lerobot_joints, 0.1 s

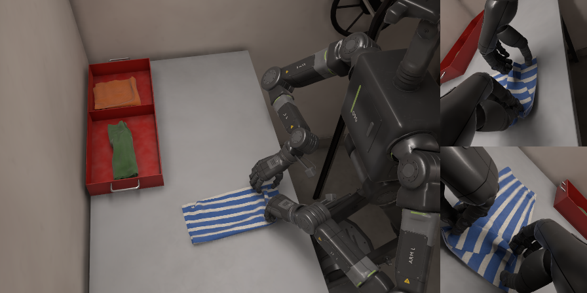R joints 41 28 -86 127 4 -94 80, 312 -22 23, 5 1 -100, 99 16 5, 36, tips 15 21 124, 21 72 126, 4 73 126, -13 73 122, -28 75 109. L joints 20 51 -56 129 41 -49 4, 294 86 21, 6 -11 -99, -49 86 -12, 0, tips 14 -52 121, 23 -55 127, 2 -52 127, -13 -47 121, -28 -49 109. Torso joints 370. Base. Camera 583 721 1234, -9 -61 -79, -99 15 0
{"right_j1.pos": 41.4, "right_j2.pos": 27.7, "right_j3.pos": -86.3, "right_j4.pos": 127.4, "right_j5.pos": 3.5, "right_j6.pos": -93.8, "right_j7.pos": 80.2, "right_grip.pos": 38, "right_thumb_x.pos": 15.3, "right_thumb_y.pos": 21.3, "right_thumb_z.pos": 124.2, "right_index_x.pos": 21.1, "right_index_y.pos": 72.4, "right_index_z.pos": 125.5, "right_middle_x.pos": 3.8, "right_middle_y.pos": 72.7, "right_middle_z.pos": 125.6, "right_ring_x.pos": -12.9, "right_ring_y.pos": 72.7, "right_ring_z.pos": 121.5, "right_little_x.pos": -27.7, "right_little_y.pos": 74.6, "right_little_z.pos": 109.4, "left_j1.pos": 20.4, "left_j2.pos": 51.3, "left_j3.pos": -55.9, "left_j4.pos": 129.2, "left_j5.pos": 40.9, "left_j6.pos": -49.0, "left_j7.pos": 4.5, "left_grip.pos": 0, "left_thumb_x.pos": 14.4, "left_thumb_y.pos": -51.9, "left_thumb_z.pos": 121.2, "left_index_x.pos": 22.9, "left_index_y.pos": -54.8, "left_index_z.pos": 127.0, "left_middle_x.pos": 1.7, "left_middle_y.pos": -52.0, "left_middle_z.pos": 126.5, "left_ring_x.pos": -12.5, "left_ring_y.pos": -47.3, "left_ring_z.pos": 121.4, "left_little_x.pos": -27.8, "left_little_y.pos": -48.7, "left_little_z.pos": 109.3, "t1.pos": 370.5, "forward.pos": 0.0, "left.pos": 0.0, "turn_left.pos": 0.0}

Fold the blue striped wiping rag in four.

{"right_j1.pos": 41.2, "right_j2.pos": 28.1, "right_j3.pos": -86.2, "right_j4.pos": 127.7, "right_j5.pos": 3.4, "right_j6.pos": -93.9, "right_j7.pos": 80.4, "right_grip.pos": 38, "right_thumb_x.pos": 15.1, "right_thumb_y.pos": 20.6, "right_thumb_z.pos": 124.2, "right_index_x.pos": 21.2, "right_index_y.pos": 72.8, "right_index_z.pos": 125.4, "right_middle_x.pos": 3.7, "right_middle_y.pos": 72.6, "right_middle_z.pos": 125.7, "right_ring_x.pos": -13.0, "right_ring_y.pos": 72.7, "right_ring_z.pos": 121.8, "right_little_x.pos": -27.7, "right_little_y.pos": 74.7, "right_little_z.pos": 109.4, "left_j1.pos": 20.3, "left_j2.pos": 51.3, "left_j3.pos": -55.9, "left_j4.pos": 129.2, "left_j5.pos": 40.9, "left_j6.pos": -49.0, "left_j7.pos": 4.5, "left_grip.pos": 0, "left_thumb_x.pos": 20.5, "left_thumb_y.pos": -82.1, "left_thumb_z.pos": 101.1, "left_index_x.pos": 18.1, "left_index_y.pos": -26.0, "left_index_z.pos": 112.8, "left_middle_x.pos": 5.0, "left_middle_y.pos": -37.7, "left_middle_z.pos": 118.3, "left_ring_x.pos": -12.5, "left_ring_y.pos": -47.2, "left_ring_z.pos": 121.4, "left_little_x.pos": -27.7, "left_little_y.pos": -48.7, "left_little_z.pos": 109.3, "t1.pos": 370.5, "forward.pos": 0.0, "left.pos": 0.2, "turn_left.pos": 0.0}
